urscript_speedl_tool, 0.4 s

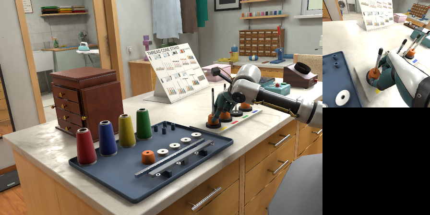R 175 367 1038, -46 88 5, 11 0 99, 20, tips 15 22 124, 16 69 125, 7 45 62, -10 43 56, -22 42 51. Base. Camera 416, -2 29 96, 100 7 0

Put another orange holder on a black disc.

speedl(in_tool([0.000, 0.001, 0.001, 0.00, 0.00, 0.00]), a=5)
rq_move(199)
set_thumb([-0.002, -0.040, 0.007])
set_index([-0.004, 0.040, 0.009])
set_middle([0.000, 0.000, 0.000])
set_ring([0.000, 0.000, 0.000])
set_little([0.000, 0.000, 0.000])
set_base([0.000, 0.000, 0.000])
